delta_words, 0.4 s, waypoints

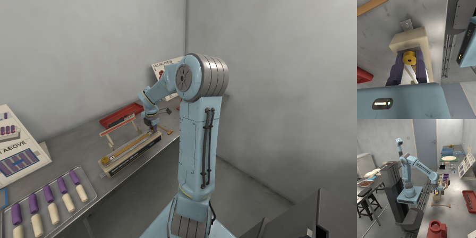R -127 472 505, 0 100 0, 71 0 -70, 26. Base. Camera 551, 0 62 78, 100 0 0

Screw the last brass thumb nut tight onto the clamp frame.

R left 10 near 4 cw 48 close 26 B500501500
